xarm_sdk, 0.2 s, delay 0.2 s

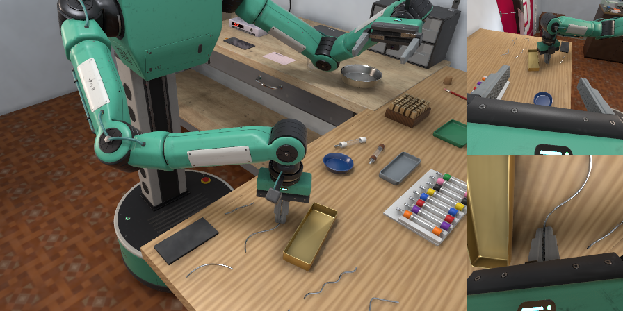R 709 -97 872, 0 0 -100, -75 -67 0, 2. L 639 271 1143, 22 -92 -33, -97 -20 -11, 110. Camera 1115 -548 1500, -63 49 -60, 61 79 0
right.set_servo_cartesian([708.6, -97.5, 872.0, -180.0, 0.0, -48.3])
right.set_gripper_position(14)
left.set_servo_cartesian([639.0, 271.0, 1143.3, -161.7, -69.6, -95.8])
left.set_gripper_position(850)

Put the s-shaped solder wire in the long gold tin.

right.set_servo_cartesian([708.5, -97.5, 896.1, -180.0, 0.0, -48.3])
right.set_gripper_position(1)
left.set_servo_cartesian([639.4, 271.1, 1143.1, -161.6, -69.6, -95.9])
